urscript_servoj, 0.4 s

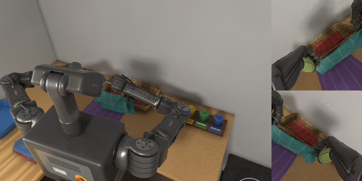R joints 71 13 -72 108 37 -104 83, 469 25 159, 2 4 -100, 100 -7 1, 0, tips 16 43 122, 21 57 125, 5 58 124, -13 54 121, -28 56 110. L joints 84 62 -85 116 62 -62 50, 496 219 153, -1 -5 -100, -98 20 0, 0, tips 16 -46 122, 21 -58 125, 3 -53 124, -13 -51 122, -27 -53 109. Torso joints 405. Base. Camera -302 -354 971, 69 29 -66, 35 -93 -5
servoj([1.2413, 0.2291, -1.2599, 1.8900, 0.6372, -1.8203, 1.4569]) # right
rq_move(255) # right
set_thumb([0.016, 0.043, 0.122]) # right
set_index([0.021, 0.057, 0.125]) # right
set_middle([0.005, 0.058, 0.124]) # right
set_ring([-0.013, 0.054, 0.121]) # right
set_little([-0.028, 0.056, 0.110]) # right
servoj([1.4611, 1.0755, -1.4878, 2.0203, 1.0780, -1.0875, 0.8650]) # left
rq_move(255) # left
set_thumb([0.016, -0.046, 0.122]) # left
set_index([0.021, -0.058, 0.125]) # left
set_middle([0.003, -0.053, 0.124]) # left
set_ring([-0.013, -0.051, 0.122]) # left
set_little([-0.027, -0.053, 0.109]) # left
set_torso([0.405])
set_base([0.000, 0.000, 0.0000])

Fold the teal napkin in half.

servoj([1.2384, 0.2284, -1.2641, 1.8732, 0.6316, -1.8046, 1.4497]) # right
set_thumb([0.018, 0.059, 0.115]) # right
set_index([0.020, 0.047, 0.121]) # right
set_middle([0.005, 0.053, 0.122]) # right
set_ring([-0.013, 0.055, 0.121]) # right
servoj([1.4812, 1.0662, -1.5163, 1.9988, 1.0841, -1.0701, 0.8605]) # left
set_thumb([0.018, -0.058, 0.116]) # left
set_index([0.020, -0.045, 0.121]) # left
set_middle([0.004, -0.050, 0.122]) # left
set_torso([0.406])
